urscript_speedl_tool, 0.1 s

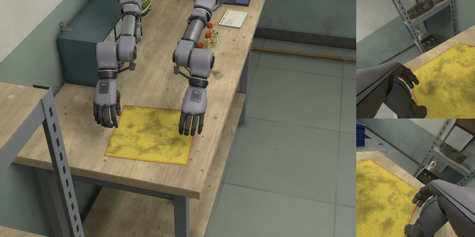R -230 1080 1320, 12 99 -3, -15 -1 -99, 50, tips 15 14 124, 23 79 126, 5 79 125, -14 80 122, -35 80 109. L 6 1081 1280, -12 99 1, 18 1 98, 50, tips 15 -14 124, 23 -79 126, 5 -79 125, -14 -80 122, -35 -80 109. Base. Camera 1136, -1 63 77, 100 2 0

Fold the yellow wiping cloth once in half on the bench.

speedl(in_tool([0.000, 0.000, 0.000, 0.00, 0.00, 0.00]), a=5) # right
rq_move(124) # right
set_thumb([0.000, 0.000, 0.000]) # right
set_index([0.000, 0.000, 0.000]) # right
set_middle([0.000, 0.000, 0.000]) # right
set_ring([0.000, 0.000, 0.000]) # right
set_little([0.000, 0.000, 0.000]) # right
speedl(in_tool([0.000, 0.000, 0.000, 0.00, 0.00, 0.00]), a=5) # left
rq_move(124) # left
set_thumb([0.000, 0.000, 0.000]) # left
set_index([0.000, 0.000, 0.000]) # left
set_middle([0.000, 0.000, 0.000]) # left
set_ring([0.000, 0.000, 0.000]) # left
set_little([0.000, 0.000, 0.000]) # left
set_base([0.001, 0.005, 0.00])
